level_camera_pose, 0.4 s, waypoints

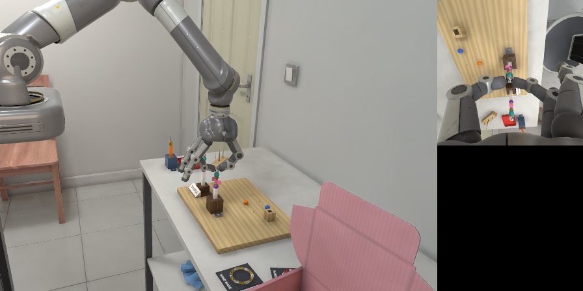R 16 441 969, 0 100 0, -97 0 -24, 10, tips 0 -20 158, 30 100 174, 0 14 160, -30 102 173. Base. Camera 602, 2 35 94, 100 -5 0
R504610492500600500403500476010t500500500i500500500m500500500r500500500 B500500500

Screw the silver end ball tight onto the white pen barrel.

R504610492500600500451500413013i500517489m500503500r500517488
